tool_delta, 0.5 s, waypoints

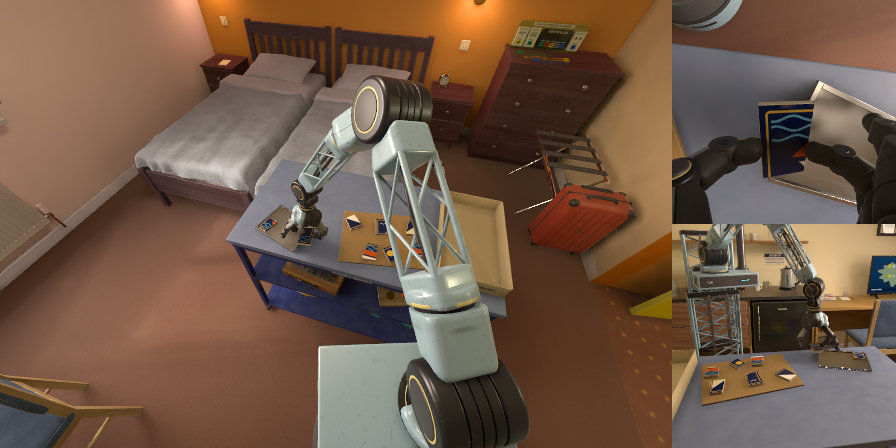R -122 904 672, -9 100 1, -97 -9 24, 43, tips 0 -34 158, 30 95 176, 0 32 161, -30 95 176. Base. Camera 1799, 0 78 63, 100 0 0

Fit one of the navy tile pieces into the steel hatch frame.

R505554516497495548486t500511496i500500500m500482492r500500500 B500500500
